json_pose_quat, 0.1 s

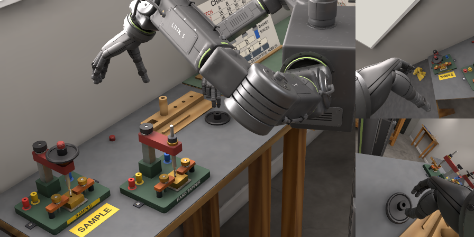R 389 -338 70, 0 1 -100, -13 99 1, 37, tips 12 15 105, 20 64 105, 5 65 105, -8 34 55, -18 33 50. L 441 309 472, 0 0 -100, -100 0 0, 81, tips 13 10 103, 18 -89 104, 3 -90 105, -11 -90 102, -24 -88 86. Base. Camera 3 1350 1010, 26 -83 -50, -96 -26 -7
{"right": {"position": [0.389, -0.338, 0.070], "rotation": [0.000, 0.068, -0.998, -0.004], "gripper": 0.037, "thumb": [0.012, 0.015, 0.105], "index": [0.020, 0.064, 0.105], "middle": [0.005, 0.065, 0.105], "ring": [-0.008, 0.034, 0.055], "little": [-0.018, 0.033, 0.050]}, "left": {"position": [0.441, 0.309, 0.472], "rotation": [0.001, 0.708, -0.707, 0.001], "gripper": 0.081, "thumb": [0.013, 0.010, 0.103], "index": [0.018, -0.089, 0.104], "middle": [0.003, -0.090, 0.105], "ring": [-0.011, -0.090, 0.102], "little": [-0.024, -0.088, 0.086]}, "base": [0.000, 0.000, 0.000]}

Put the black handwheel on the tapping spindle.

{"right": {"position": [0.388, -0.339, 0.064], "rotation": [0.000, 0.068, -0.998, -0.001], "thumb": [0.012, 0.014, 0.105]}}
